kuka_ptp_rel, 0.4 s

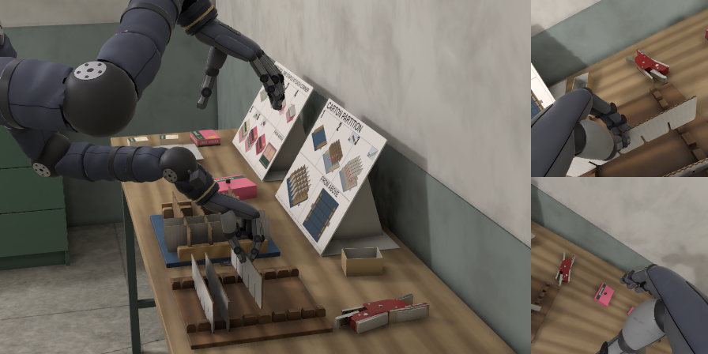R joints 87 27 -66 104 -123 101 -113, 558 -69 463, 0 0 -100, 100 0 0, 96, tips 15 -12 123, 21 106 124, 4 106 125, -13 107 122, -28 104 102. L joints 18 24 -33 95 10 -58 52, 574 152 99, 11 -25 -96, -98 -19 -7, 0, tips 15 -41 124, 23 -54 125, 7 -53 125, -10 -40 60, -21 -39 55. Torso joints 854. Base. Camera 509 -1454 789, 6 95 -31, 100 -7 -1

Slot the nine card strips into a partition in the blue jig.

R: PTP_REL {A1 0.03, A2 -0.06, A3 -0.01, A4 0.00, A5 0.00, A6 0.05, A7 0.04}
L: PTP_REL {A1 -0.75, A2 3.35, A3 4.10, A4 7.07, A5 1.65, A6 -6.81, A7 1.67}
L: SET_ring({ring_x 0.1, ring_y -0.9, ring_z -1.1})
L: SET_little({little_x -0.6, little_y -1.0, little_z -2.4})
